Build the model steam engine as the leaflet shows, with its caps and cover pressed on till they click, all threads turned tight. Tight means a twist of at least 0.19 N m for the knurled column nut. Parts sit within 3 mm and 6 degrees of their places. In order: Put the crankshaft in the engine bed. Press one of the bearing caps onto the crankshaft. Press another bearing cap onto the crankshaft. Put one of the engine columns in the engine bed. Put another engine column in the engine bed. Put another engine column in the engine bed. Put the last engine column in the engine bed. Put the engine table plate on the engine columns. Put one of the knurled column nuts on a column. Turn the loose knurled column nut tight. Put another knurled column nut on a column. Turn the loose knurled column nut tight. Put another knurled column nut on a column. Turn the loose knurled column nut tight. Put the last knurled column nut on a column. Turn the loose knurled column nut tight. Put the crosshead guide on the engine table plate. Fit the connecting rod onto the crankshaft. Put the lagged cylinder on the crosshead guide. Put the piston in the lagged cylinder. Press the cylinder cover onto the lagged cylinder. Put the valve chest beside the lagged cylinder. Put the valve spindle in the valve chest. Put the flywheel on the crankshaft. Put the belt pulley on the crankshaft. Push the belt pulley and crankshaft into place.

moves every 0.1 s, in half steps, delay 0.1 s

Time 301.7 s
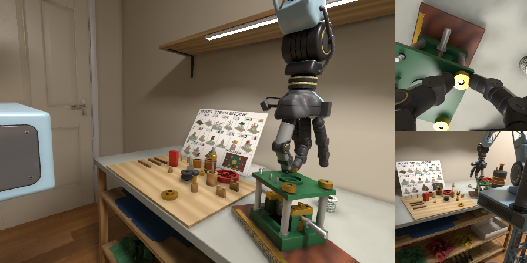C508 R560533364500600500583500556016t500480675i530595676m500519678r470600674e496377320

R502502499500538500500r500497501
R502502499500566500500
R500502500500552500500
hold
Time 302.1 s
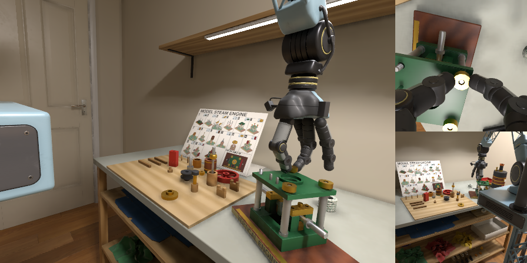C508 R560533364500600500593500535016t500480675i530595676m500519678r470595676e495377323

hold
hold
R500502500500538500500
R500502500500568500500
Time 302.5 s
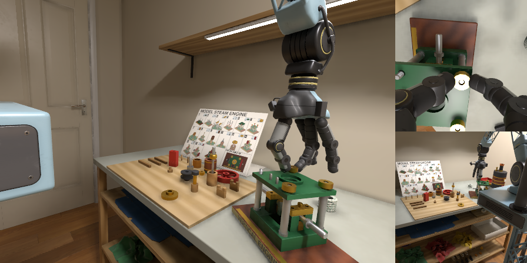C508 R560533364500600500596500528016t500480675i530595676m500519678r470594676e494377324

R500500500500552500500
R500500500500522500500
R499502498
hold
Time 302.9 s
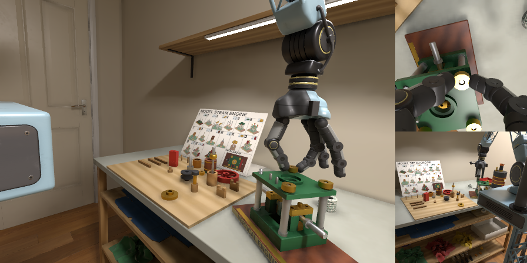C508 R560533364500600501600500497017t500480675i530595676m500520678r470594676e492377327

Rt500527487m500457475
Rt500509496m500484494
Rt500499500m500499500
Rm500499500
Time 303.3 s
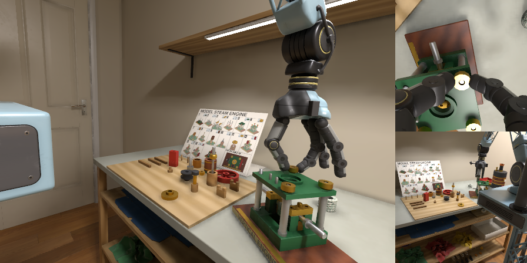C508 R560533364500600500600500497018t500480675i530595676m500520678r470594676e492377327

Rt500499500m500499500
Rm500500499
Rt500497500m500501499
Rt500492500i500510495m500506499r500510495
Rt500490501i500519489r500517491
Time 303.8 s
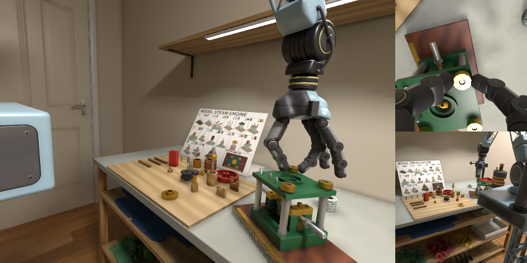C508 R560533364500600500600500496022t500478675i530595676m500523678r470594676e492377327

Rt500490501i500520488r500517491
R500500500t500492501i500517488m500501500r500516490
R500494500t500493501i500511492r500514490
R500488500t500495501i500508494r500510492
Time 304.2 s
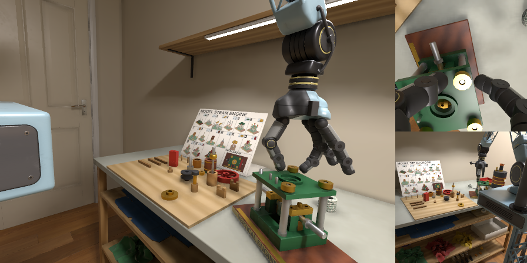C508 R560533364500600500600500496036t500469675i530616664m500528678r470614666e492377327

Rt500501501r500506495
Rt500504500r500503497
R500500500i500500499
Rt500503500
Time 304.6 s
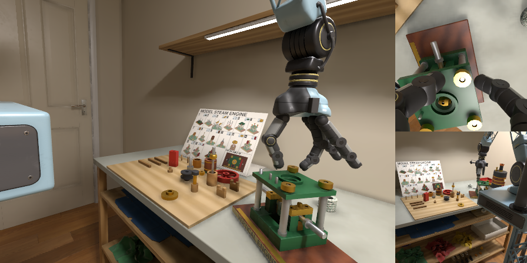C508 R560531364500600500600500496038t500467676i530624657m500528678r470624658e491376327

R498496501t500501500i500502498m500501500r500504497
R500482500i500503497
R501464502498498501500i500503497r500503497
R494454506498488501500i500505496
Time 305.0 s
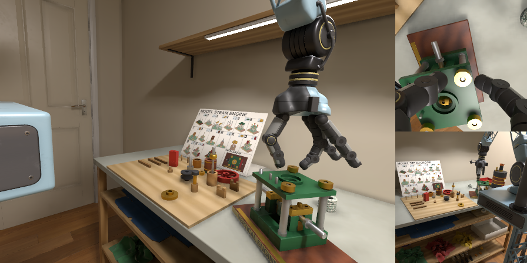C508 R560530364500600500600500496036t500469676i530621660m500528678r470624658e490375327

R489450517496476499500i500505496
R476442534493458498500
R462436554491440499500i500502498
R444442575491428499500e460478501
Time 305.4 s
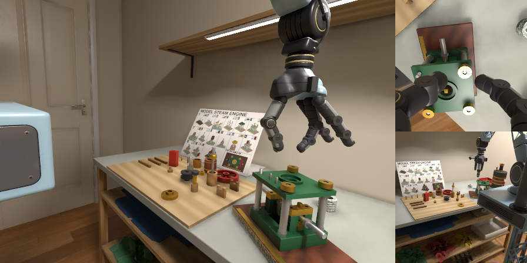C508 R557519367501600498599500513036t500469676i530624658m500529678r470625657e484371326

R433456587493426498500
R426474596495424498500
R422486604495422498500
R420502605495424498500
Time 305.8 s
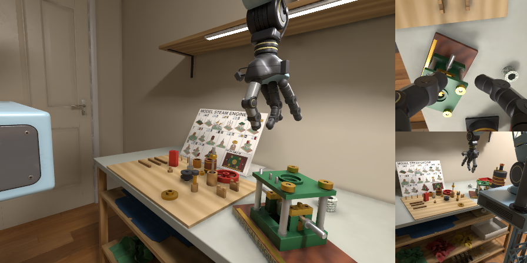C508 R544509385505600494577500563036t500469676i530625657m500529678r470625657e475367327

R422516604497424497500
R426528603499424496500
R430534601501424496500
R432546596501424496500
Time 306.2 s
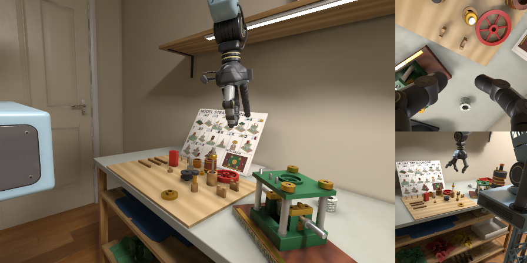C508 R527512408511599495530501595036t500469676i530625657m500529678r470625657e473368335

R437556590501424496500
R443570580502424495500e531538546
R452580568504424494500
R462590548504428494500
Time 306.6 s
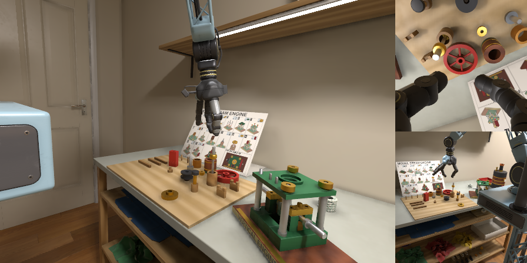C508 R514524428515599503473502596036t500469676i530625657m500529678r470625657e477375346

R472594533505434496500
R481584517505450496500
R493568505505466496500
R497554499504484499500
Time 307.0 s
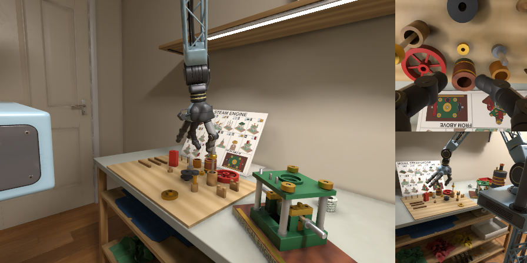C508 R507543436515598512432501573036t500469676i530625657m500529678r470625657e484385355

R499546498
R501528497
R501510497
hold
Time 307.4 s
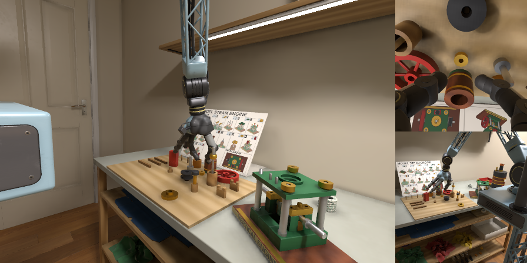C508 R507552436515598515427501568036t500469676i530625657m500529678r470625657e486389360

hold
R500516500
R500532500
R502544499
